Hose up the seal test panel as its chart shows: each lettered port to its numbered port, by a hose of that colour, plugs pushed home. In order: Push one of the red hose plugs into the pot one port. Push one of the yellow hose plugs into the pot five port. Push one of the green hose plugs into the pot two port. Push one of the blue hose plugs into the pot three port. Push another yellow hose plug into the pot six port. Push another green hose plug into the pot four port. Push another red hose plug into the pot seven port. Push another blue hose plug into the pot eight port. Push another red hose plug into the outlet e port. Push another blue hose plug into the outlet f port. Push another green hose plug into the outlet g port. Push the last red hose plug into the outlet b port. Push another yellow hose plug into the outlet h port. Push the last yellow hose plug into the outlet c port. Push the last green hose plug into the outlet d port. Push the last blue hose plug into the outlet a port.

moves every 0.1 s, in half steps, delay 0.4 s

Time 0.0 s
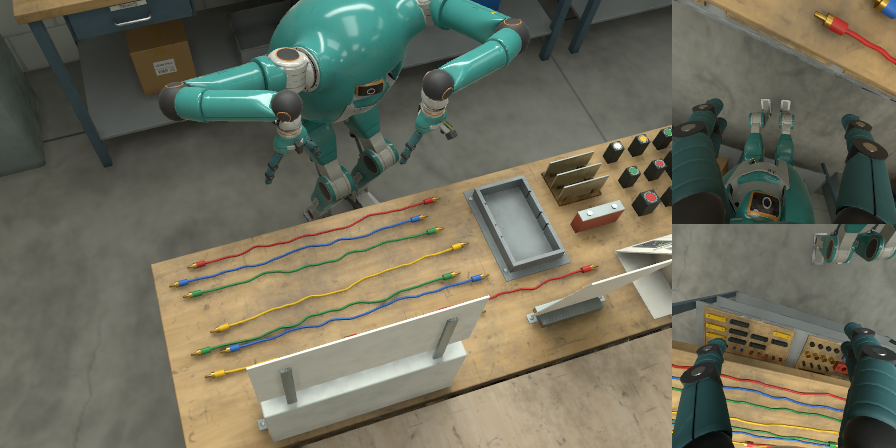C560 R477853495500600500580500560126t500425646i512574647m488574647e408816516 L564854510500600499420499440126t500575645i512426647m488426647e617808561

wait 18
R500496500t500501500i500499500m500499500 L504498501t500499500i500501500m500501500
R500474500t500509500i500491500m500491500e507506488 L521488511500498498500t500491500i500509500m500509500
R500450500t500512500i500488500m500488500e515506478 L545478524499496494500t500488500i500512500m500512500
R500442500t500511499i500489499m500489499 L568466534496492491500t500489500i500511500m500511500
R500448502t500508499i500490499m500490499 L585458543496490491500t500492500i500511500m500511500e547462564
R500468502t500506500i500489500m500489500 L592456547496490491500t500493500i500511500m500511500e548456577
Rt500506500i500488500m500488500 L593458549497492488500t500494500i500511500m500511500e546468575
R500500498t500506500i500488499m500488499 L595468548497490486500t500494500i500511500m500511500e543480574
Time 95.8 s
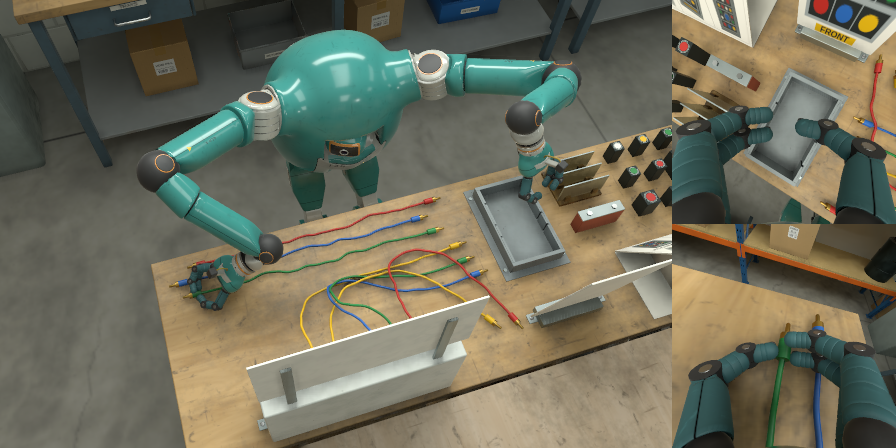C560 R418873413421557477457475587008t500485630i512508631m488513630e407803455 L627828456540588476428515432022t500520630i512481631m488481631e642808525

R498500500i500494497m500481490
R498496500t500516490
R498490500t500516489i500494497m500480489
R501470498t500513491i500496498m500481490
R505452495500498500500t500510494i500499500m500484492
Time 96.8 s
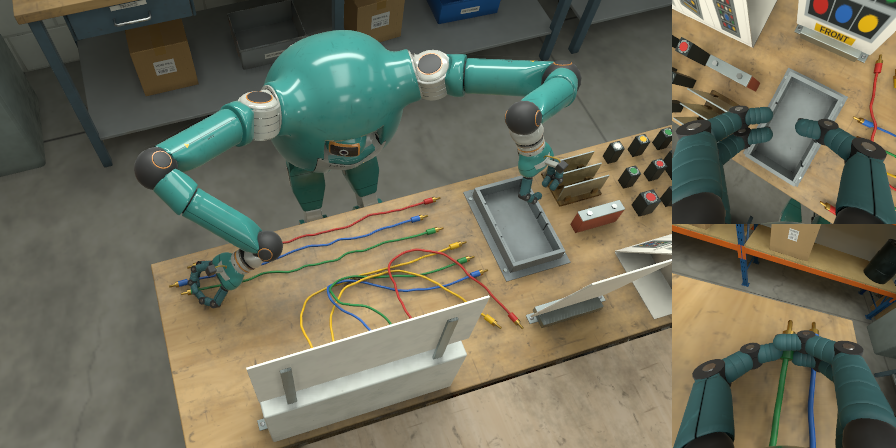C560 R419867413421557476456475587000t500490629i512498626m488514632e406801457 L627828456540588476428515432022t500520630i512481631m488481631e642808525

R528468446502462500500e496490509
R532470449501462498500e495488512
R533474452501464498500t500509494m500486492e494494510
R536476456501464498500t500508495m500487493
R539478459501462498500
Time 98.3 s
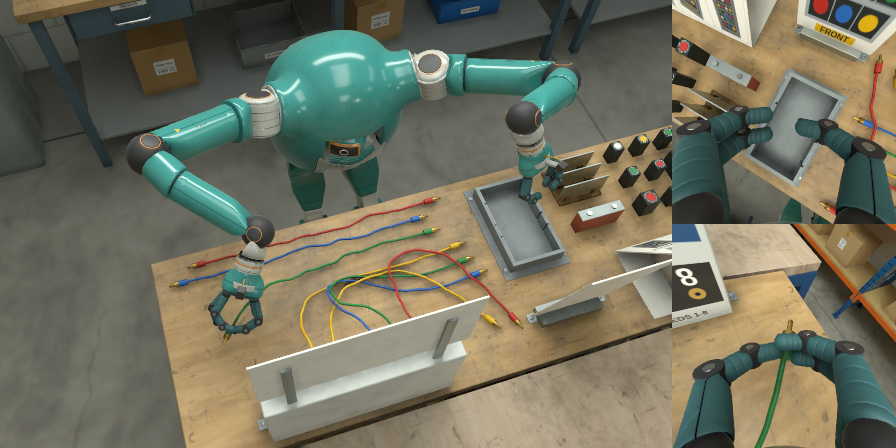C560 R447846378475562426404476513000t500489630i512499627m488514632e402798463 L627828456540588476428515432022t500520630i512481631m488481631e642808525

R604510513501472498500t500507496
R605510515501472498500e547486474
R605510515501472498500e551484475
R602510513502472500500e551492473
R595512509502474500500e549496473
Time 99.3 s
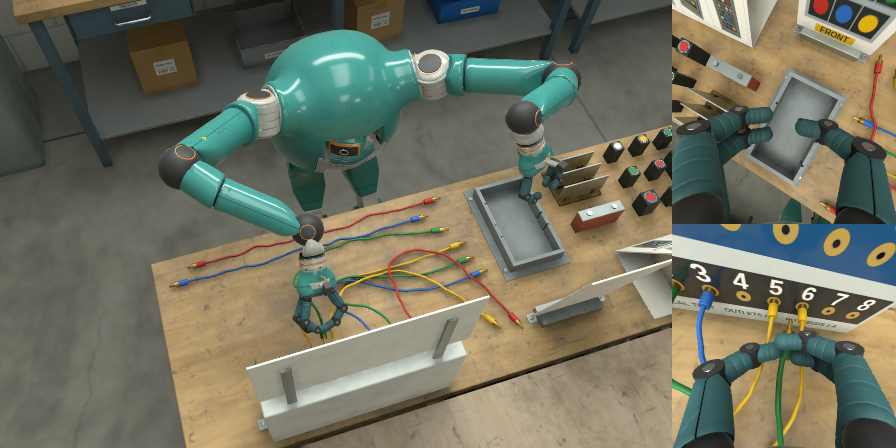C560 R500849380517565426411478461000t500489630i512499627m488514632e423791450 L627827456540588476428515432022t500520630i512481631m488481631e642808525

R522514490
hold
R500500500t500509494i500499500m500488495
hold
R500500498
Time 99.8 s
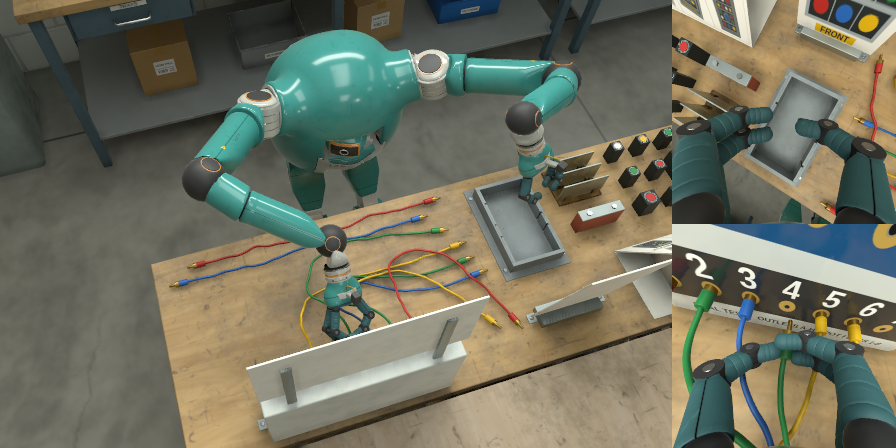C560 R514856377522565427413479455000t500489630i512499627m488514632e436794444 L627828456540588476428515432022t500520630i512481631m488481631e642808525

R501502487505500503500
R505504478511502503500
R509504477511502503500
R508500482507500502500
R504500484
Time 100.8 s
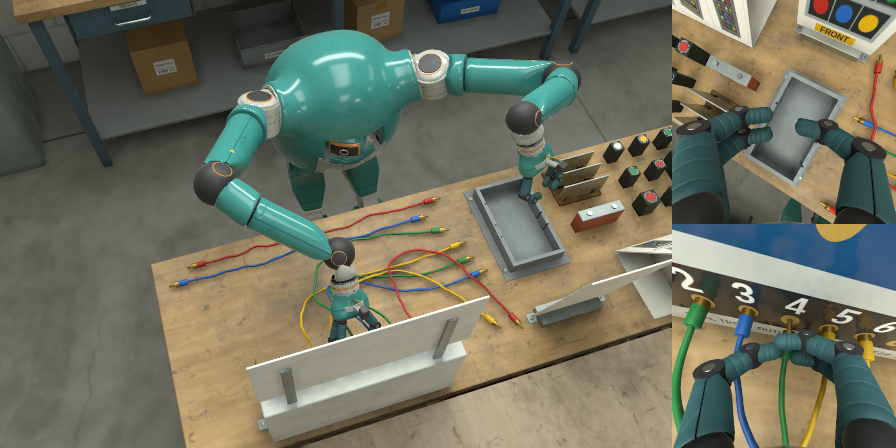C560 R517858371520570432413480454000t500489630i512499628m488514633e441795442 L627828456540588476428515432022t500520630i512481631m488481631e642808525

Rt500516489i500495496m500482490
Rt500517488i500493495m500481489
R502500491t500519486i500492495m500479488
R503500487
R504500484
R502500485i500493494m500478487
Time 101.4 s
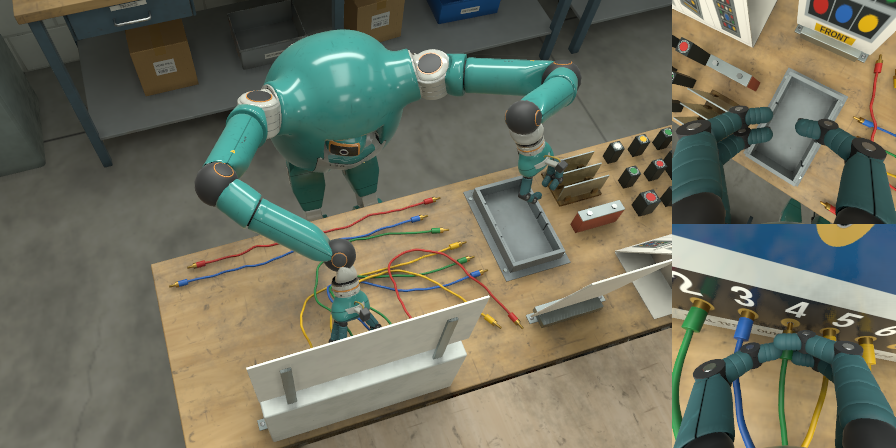C560 R517858371520570432413480454000t500490630i512499627m488514633e441795442 L627828456540588476428515432022t500520630i512481631m488481631e642808525

R501498487
R500498485
hold
R501498487
hold
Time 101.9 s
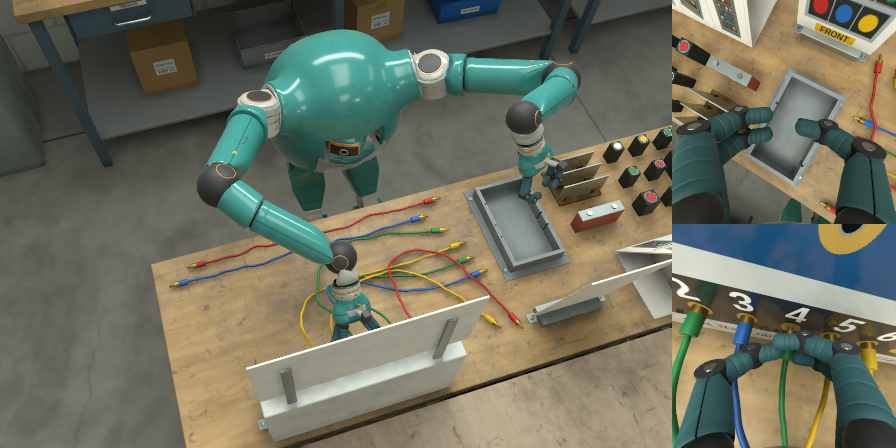C560 R518858370520571432413480454000t500490630i512497627m488514633e442795441 L627827457540588476428515432022t500520630i512481631m488481631e642808525

hold
hold
R500498494m500481489
R501498498t500512490i500499497m500484491
R500498500t500501498i500511502m500495496
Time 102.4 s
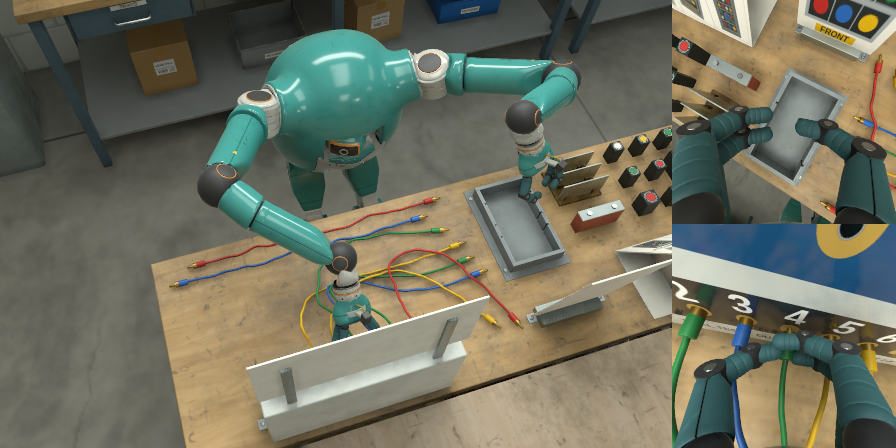C560 R518858369520571432413481454000t500491629i512497627m488514632e443796441 L627827457540588476428514432022t500520630i512481631m488481631e642808525

R500498502t500492500i500517503m500502498
R498498509497494495500t500491500i500517503m500503498
R496500516494488491500t500491500m500504499e469498508
R492502518494486491500t500493501
R494502518494488491500m500501501
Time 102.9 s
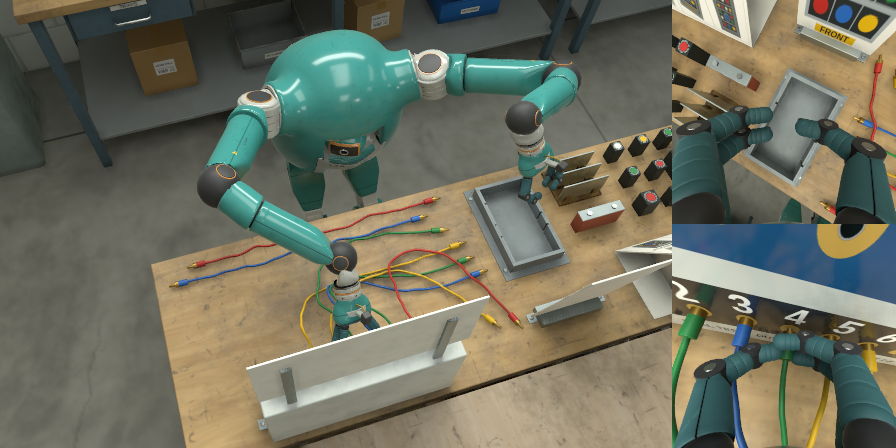C560 R518858369520570432413480454000t500490629i512500627m488514632e443795441 L627828456540588476428515432022t500520630i512481631m488481631e642808525

R497502513495492495500
Rm500499500
hold
Rt500500501
hold
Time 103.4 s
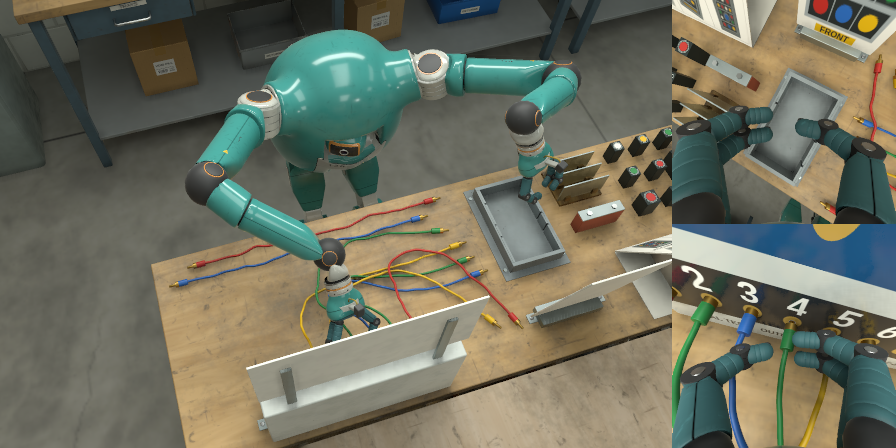C560 R517857372530565431416483448020t500480629i512516630m488518630e435796443 L627828456540588476428515432022t500520630i512481631m488481631e642808525

Rt500504500i500496500m500496500
Rt500505500m500495500
R501502498t500505500i500495500m500495500
Rt500504500i500496500m500496500
R500502498t500504500m500497500
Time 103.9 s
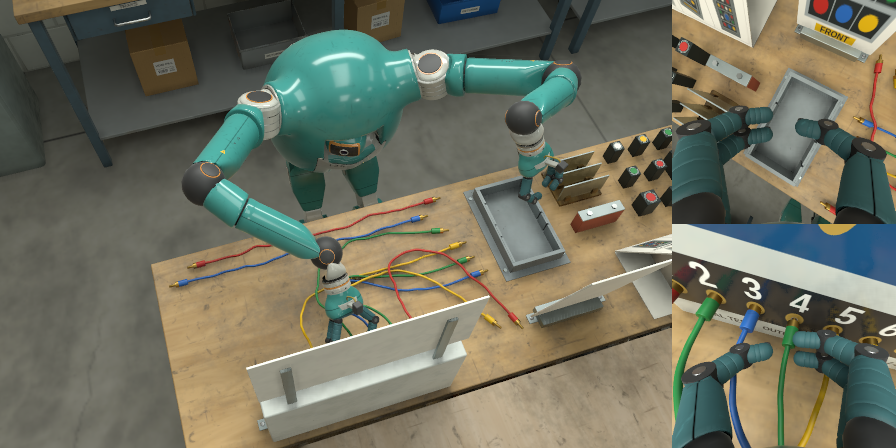C560 R517857373531565430417483447019t500480630i512517630m488517630e434796443 L627828456540588476428515432022t500520630i512481631m488481631e642808525

Rt500501499
Rt500506496i500495497m500494497
R500500500t500501499i500499500m500498499
Rt500505497i500496498m500495497
Rt500499502i500502502m500501501
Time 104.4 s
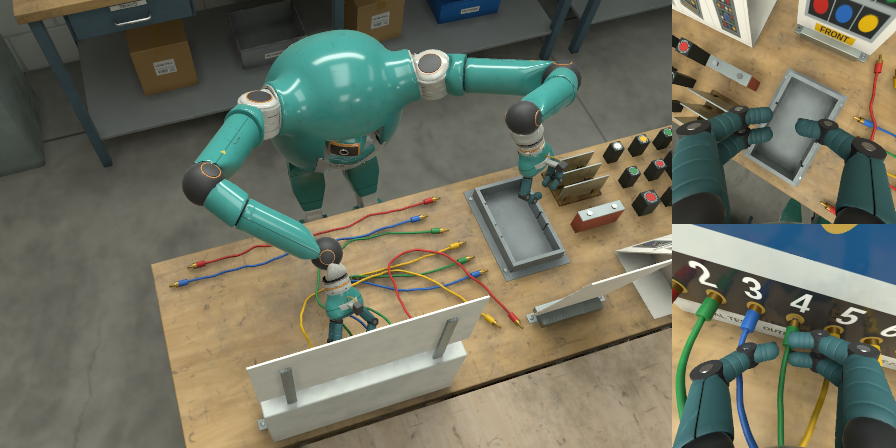C560 R517858373532565430417483447007t500487630i512511630m488511631e434796443 L627828456540588476428515432022t500520630i512481631m488481631e642808525

hold
R502500500m500502501
R501500498
R502500493
R503500487
R502500485
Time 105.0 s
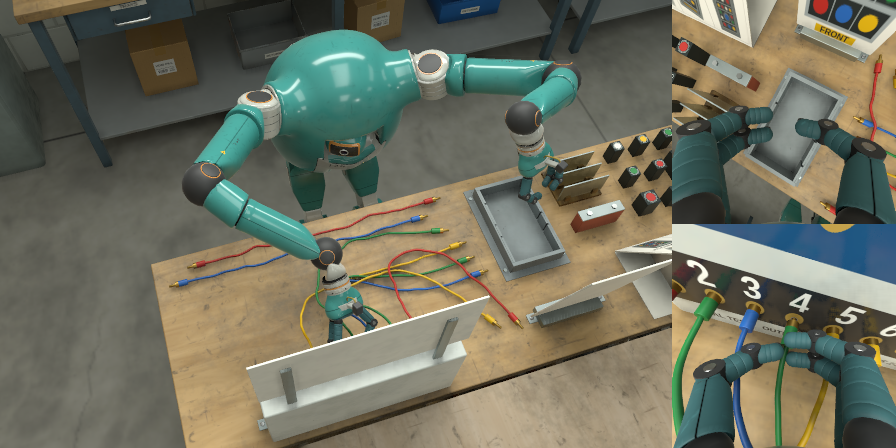C560 R517858373531565430417483447002t500490628i512509630m488509630e434796443 L627828456540588476428515432022t500520630i512481631m488481631e642808525

R504498483m500501502
R505498478i500502502
R506498476i500503502m500503504
R506500476
R506502476i500503502m500504505
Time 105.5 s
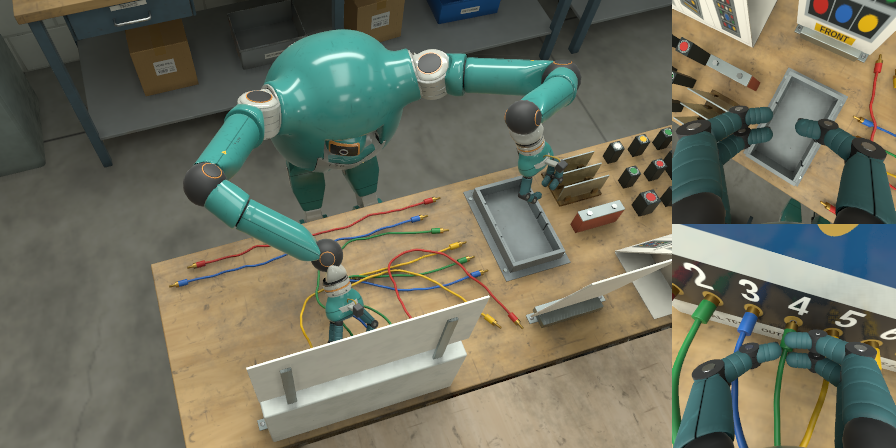C560 R517858372531565431417483447003t500489630i512509630m488509629e435797442 L627827457540588476428515432022t500520630i512481631m488481631e642808525

Rt500502499m500505506
Rt500503499
Rm500506507
Ri500504503m500507508
R507500480t500504499
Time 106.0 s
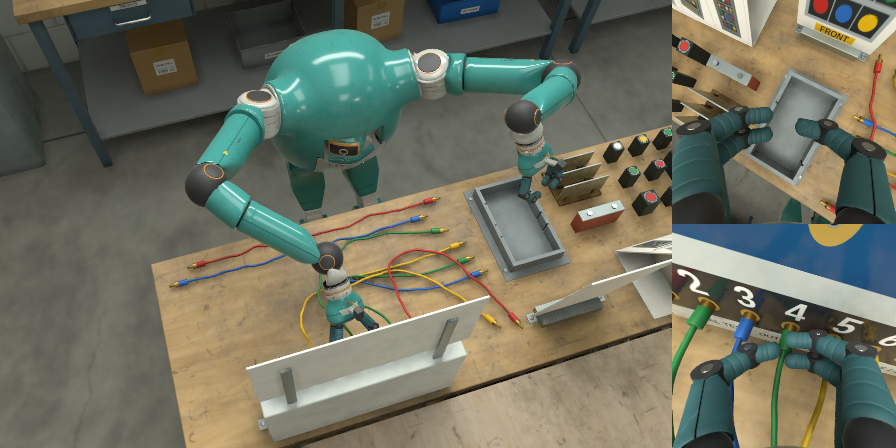C560 R517858370531565431417483447004t500487630i512509630m488508627e436797442 L627827457540588476428514432022t500520630i512481631m488481631e642808525

R507498480m500508509
R507496480
Ri500504503m500509509
R507494480t500504498m500509510
R507496480
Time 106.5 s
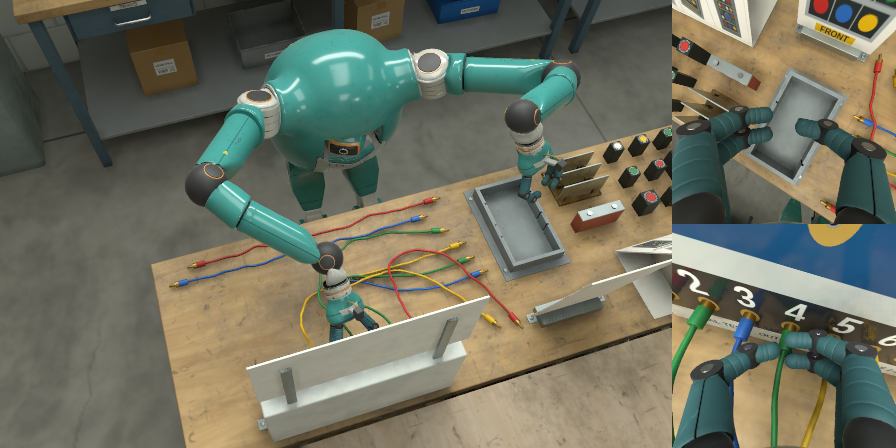C560 R517857370531565431417483447004t500488630i512509630m488508628e436797442 L627827457540588476428514432022t500520630i512481631m488481631e642808525

R509500479m500510510
R509502479t500505497m500511510
R509504479
R509506479i500500501m500512511
R509508479i500499500
R509504479m500513511
R509502477t500506496i500498499
Ri500497499m500514511
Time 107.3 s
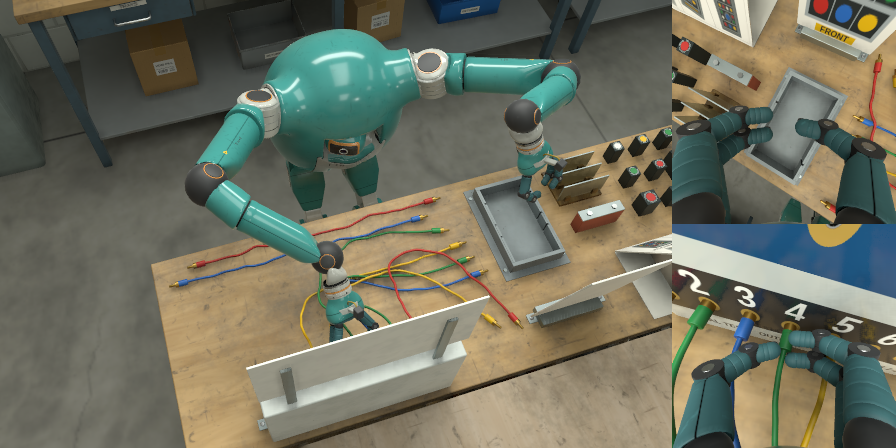C560 R517857370531565431417483447006t500488630i512513632m488508629e436797442 L627827457540588476428514432022t500520630i512481631m488481631e642808525

hold
Ri500496498m500515512
hold
Rt500506495i500495497m500516512
hold
Ri500495498
Rt500506495m500517513
Ri500501501
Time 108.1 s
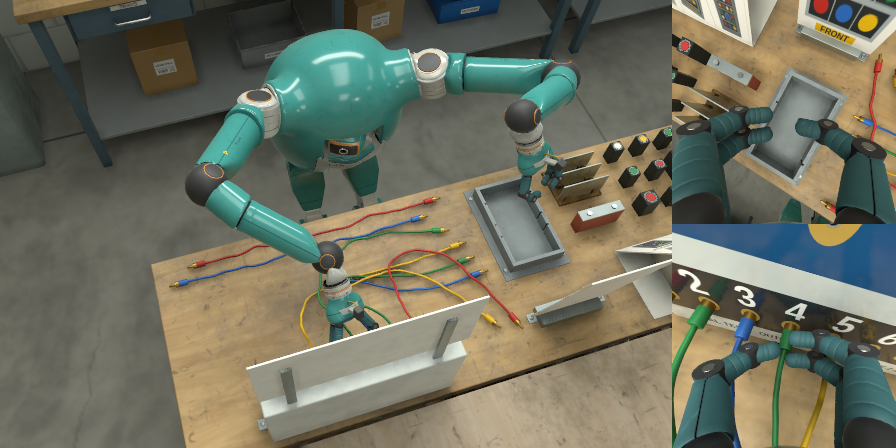C560 R517857370531565431417483447005t500488630i512512632m488508629e436797442 L627827457540588476428514432022t500520630i512481631m488481631e642808525

R506500482t500499495i500509501m500525511
R504500491t500498495m500527511
R500500494t500495498m500528509
R499498494t500494503m500527509
R499500494t500495504m500516504
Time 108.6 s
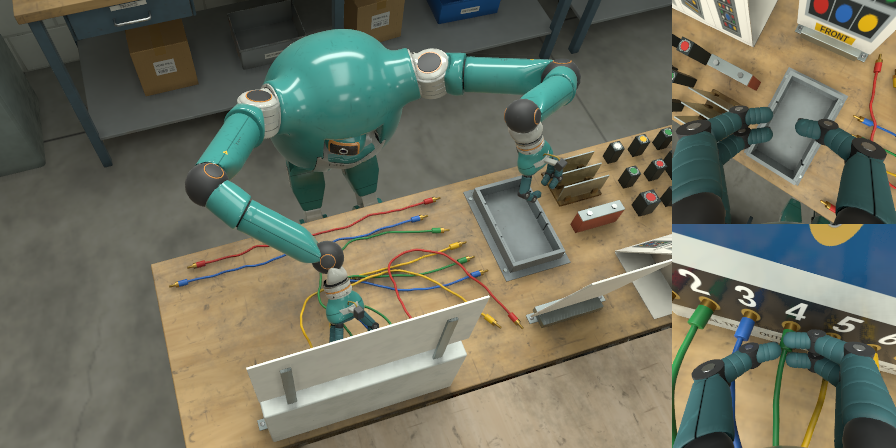C560 R517857370531565431417483447003t500489630i512508630m488509629e436797442 L627827457540588476428514432022t500520630i512481631m488481631e642808525

R494506500m500506500
R490502509m500500499
R485496524m500497497e482488511
R478486536502506500500m500494496e477480516
R472470538500516500500m500489495
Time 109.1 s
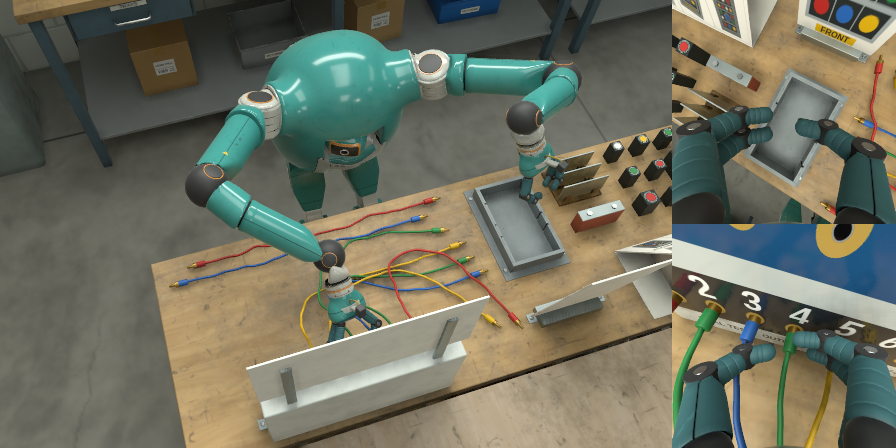C560 R518856371531564430417483447024t500483628i512517631m488532638e436797442 L627828456540588476428514432022t500520630i512481631m488481631e643808525

R464464538499526502500m500489495
R450466537499532502500m500491497
R435474535499536502500m500495498
R419490531499536502500
R408504529499536502500e466494521
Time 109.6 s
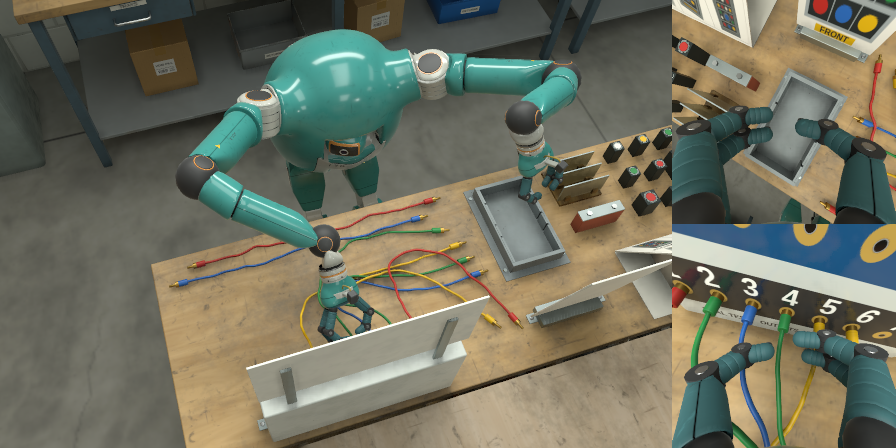C560 R513852378526564428413483453021t500482629i512517631m488524633e431793445 L627827456540588476428515432022t500520630i512481631m488481631e642808525

R404508530499538504500
R404508530499538504500
R402510529499538502500
R402512529499536502500
R404512528499536504500e466506519
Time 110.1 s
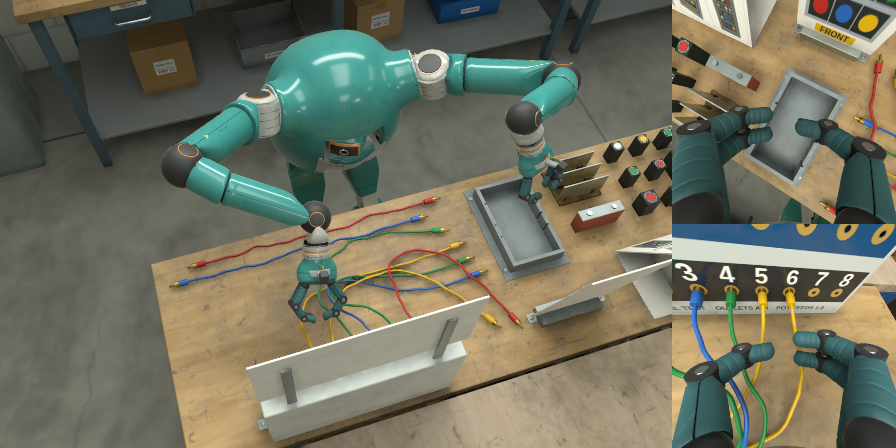C560 R492849387500563423403481484018t500482629i512517631m488517631e424790450 L627828456540588476428515432022t500520630i512481631m488481631e642808525

R404510528499538504500e468504520
R404508528499538502500
R404510528499538502500
R404510530499536504500
R412514535499536504500
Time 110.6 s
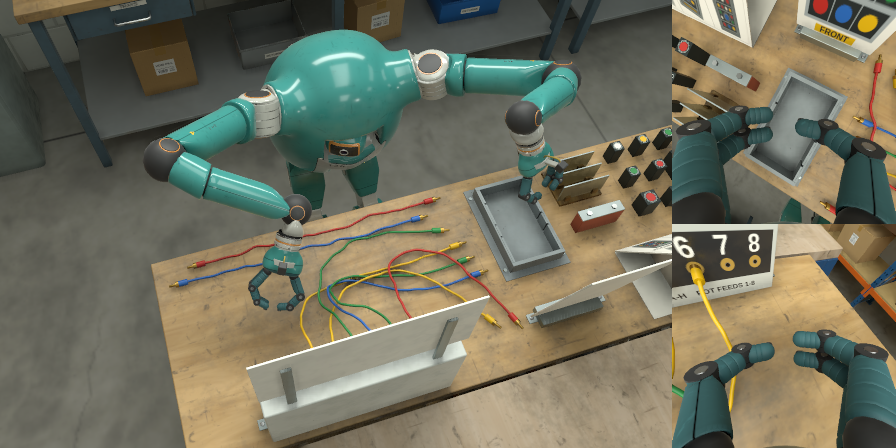C560 R465851395473562426404478517018t500482629i512517631m488517631e413792456 L627827456540588476428514432022t500520630i512481631m488481631e642808525

R421516540499536502500
R432518548499538502500
R443520553499538504500e491506504
R453524557499536504500e498502500
R460526564499536502500e500504498
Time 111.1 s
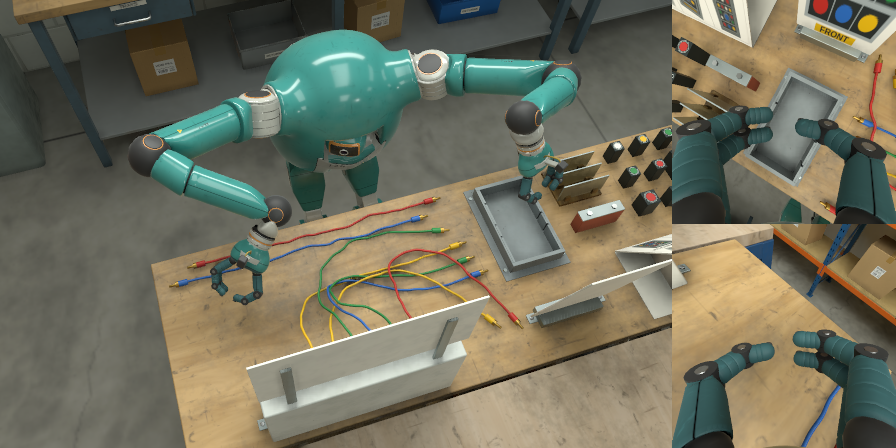C560 R440854404449560439415477548018t500482629i512517631m488517631e403797462 L627828456540588476428514432022t500520630i512481631m488481631e642808525

R463528567499538502500e499506496
R463528567499536502500e500506498
R468526560500532502500e498506500
R476518545500524502500
R486512528500516502500
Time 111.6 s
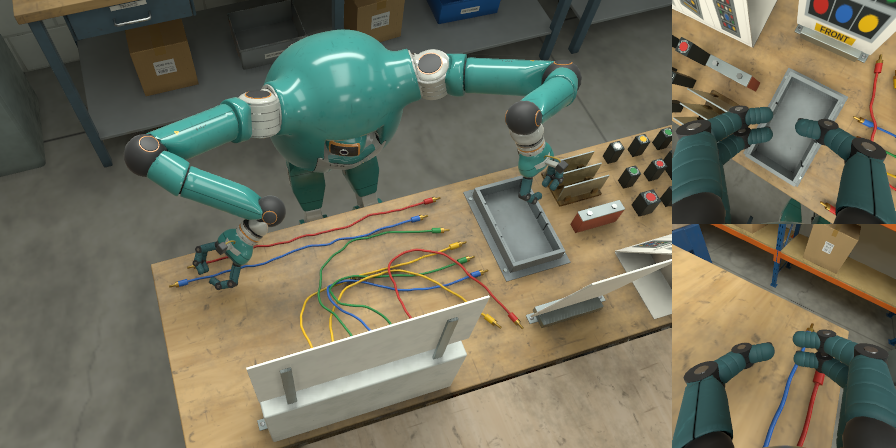C560 R426860420430558459436476573018t500482629i512517631m488517631e400799464 L627827456540588476428514432022t500520630i512481631m488481631e642808525

R493504514
hold
hold
hold
R502506500500508500500t500498500i500502500m500502500
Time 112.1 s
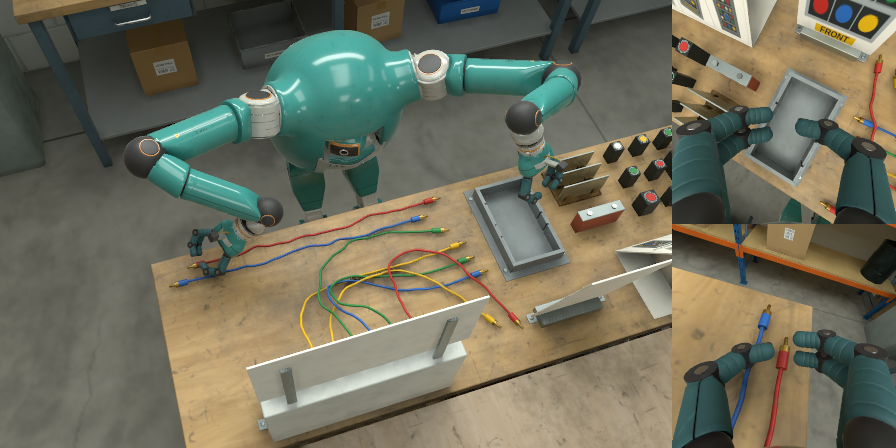C560 R419866433422557475455476586018t500482629i512517631m488517631e399801464 L627828456540588476428515432022t500520630i512481631m488481631e642808525

R502512501500516500500
R502518501500522500500i500502500
R500520502500524500500
R500518502500520500500
R499518502500512500500
R500520502e512498489
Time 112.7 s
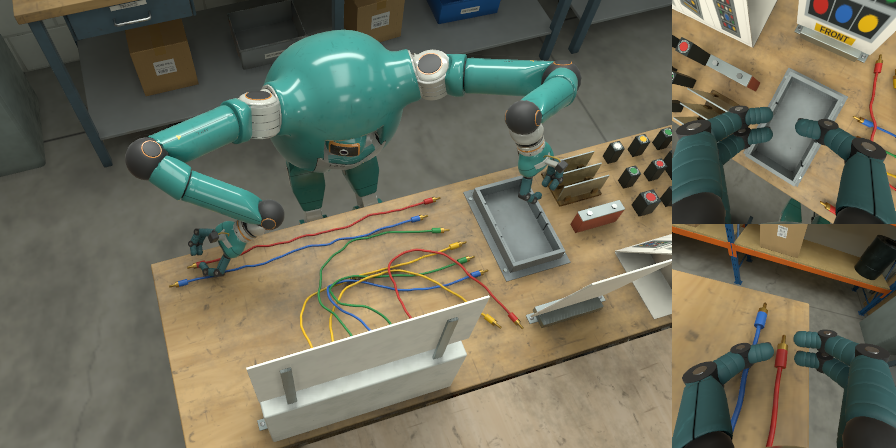C560 R419867433420557480460475588021t500481629i512518631m488518631e401801462 L627828456540588476428515432022t500520630i512481631m488481631e642808525

R500522502
R500516500
hold
Rt500498501
R500510502504500499500
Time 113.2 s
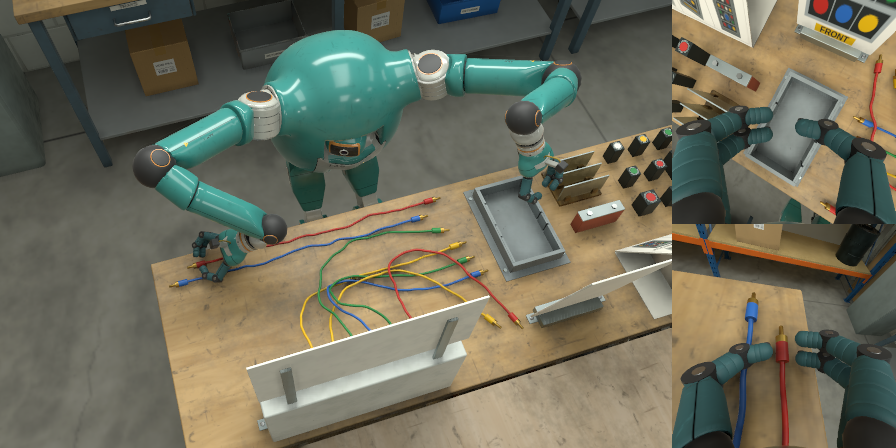C560 R419872434418557491473475593022t500480629i512519631m488519631e405801457 L627828456540588476428515433022t500520630i512481631m488481631e642808525

hold
Rt500497502
Rt500503502i500496500m500496500
R498506500t500504501i500495500m500495500
R498504500t500505501i500495500m500495500
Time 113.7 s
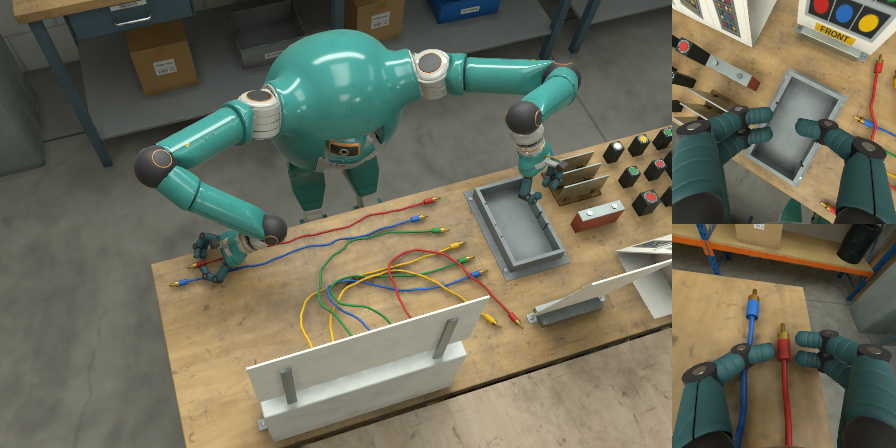C560 R419873434418557491474477594020t500482628i512519631m488519631e406801457 L627828456540588476428515432022t500520630i512481631m488481631e642808525

R497504503t500504500i500495500m500495500
Rt500504500i500495500m500495500
Ri500495500m500495500
R497504503t500499500i500495500m500500499
Rt500499499i500495500
